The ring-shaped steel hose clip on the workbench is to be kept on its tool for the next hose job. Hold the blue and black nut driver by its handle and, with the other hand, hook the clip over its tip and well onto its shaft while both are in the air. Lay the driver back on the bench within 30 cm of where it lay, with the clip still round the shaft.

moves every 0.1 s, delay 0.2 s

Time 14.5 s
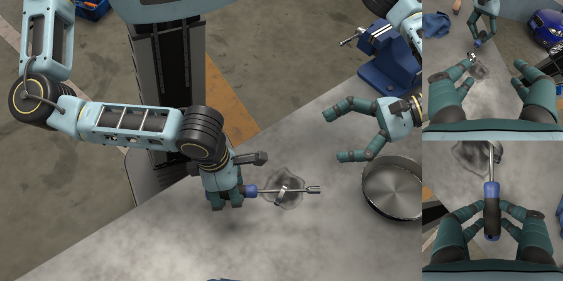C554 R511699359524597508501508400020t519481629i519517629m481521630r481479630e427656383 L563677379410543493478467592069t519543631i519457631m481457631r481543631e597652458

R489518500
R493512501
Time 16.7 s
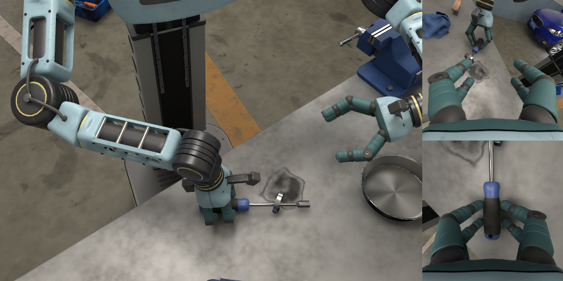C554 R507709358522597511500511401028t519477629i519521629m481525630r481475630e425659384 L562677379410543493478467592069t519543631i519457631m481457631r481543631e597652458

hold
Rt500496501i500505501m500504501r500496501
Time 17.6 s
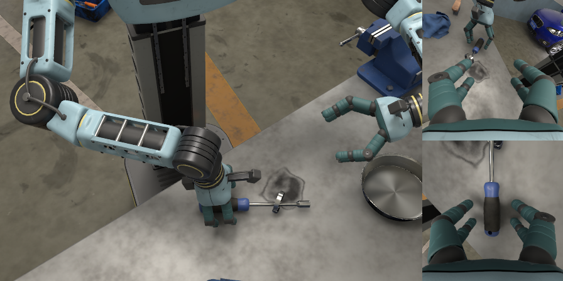C554 R507706358522597511500511401064t519460631i519540631m481542631r481460631e425658384 L562677379410543493478467592069t519543631i519457631m481457631r481543631e597652458

R489455512
R489464511m500499500
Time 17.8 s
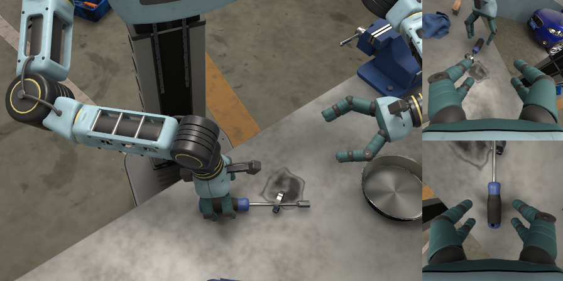C554 R507698359522597511500511401066t519459631i519541631m481542631r481459631e424656383 L562677379410543493478467592069t519543631i519457631m481457631r481543631e597652458

R492476509e498495498
Re500499500
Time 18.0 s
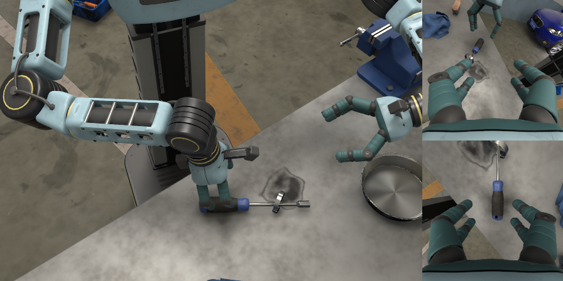C554 R505690361522597510500511401066t519459631i519541631m481542631r481459631e422653381 L562677379410543493478467592069t519543631i519457631m481457631r481543631e597652458

hold
hold
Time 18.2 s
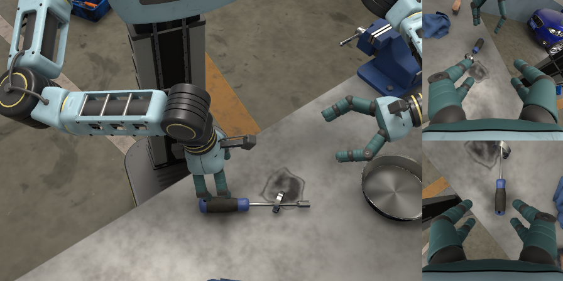C554 R503685362522597510500511401066t519459631i519541631m481542631r481459631e421652381 L562677379410543493478467592069t519543631i519457631m481457631r481543631e597652458

R499499501
hold
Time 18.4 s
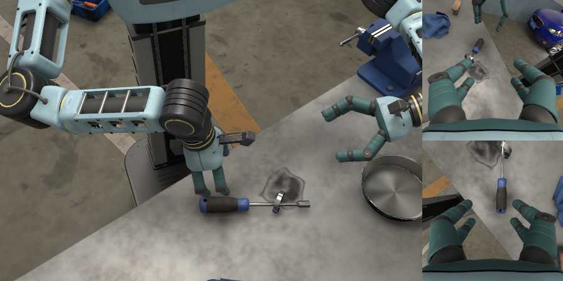C554 R503684363522597511500511401066t519459631i519541631m481541631r481459631e421652381 L562677379410543493478467592069t519543631i519457631m481457631r481543631e597652458

hold
hold
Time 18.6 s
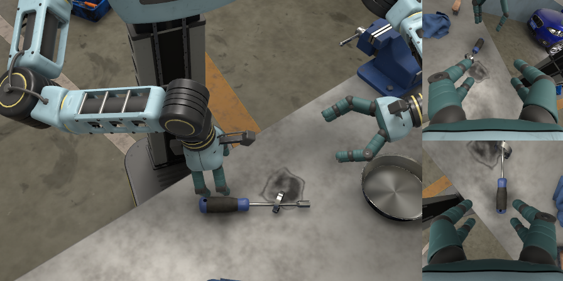C554 R503684363522597511500511401066t519459631i519541631m481541631r481459631e421652381 L562677379410543493478467592069t519543631i519457631m481457631r481543631e597652458

hold
hold
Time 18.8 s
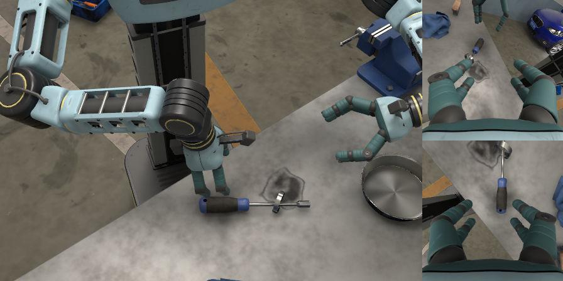C554 R503684363522597511500511401066t519459631i519541631m481541631r481459631e421652381 L562677379410543493478467592069t519543631i519457631m481457631r481543631e597652458

hold
R499499501
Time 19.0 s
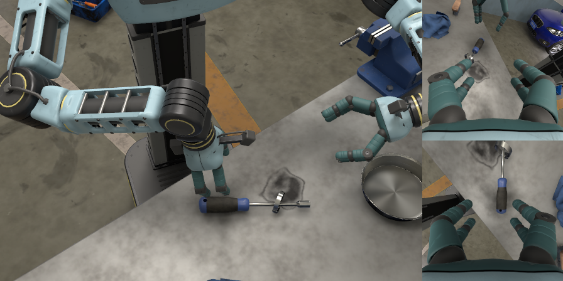C554 R503684363522597511500511401066t519459631i519541631m481541631r481459631e421652381 L562677379410543493478467592069t519543631i519457631m481457631r481543631e597652458

hold
hold
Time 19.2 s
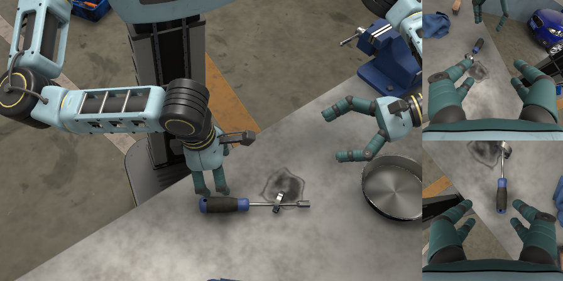C554 R503684363522597511500511401066t519459631i519541631m481541631r481459631e421652381 L562677379410543493478467592069t519543631i519457631m481457631r481543631e597652458

done
